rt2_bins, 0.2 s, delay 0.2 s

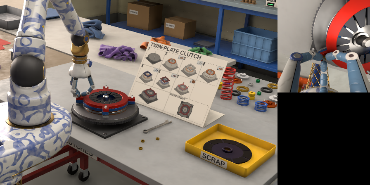R 414 148 104, 0 0 -100, -15 -99 1, 11, tips 0 -12 133, 12 7 133, -13 8 132. Base. Camera -734 -1134 822, 71 60 -37, 66 -75 6

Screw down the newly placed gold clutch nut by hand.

0 128 128 128 128 128 129 255 128 129 128 128 128 128 129 128 128 128 128 128
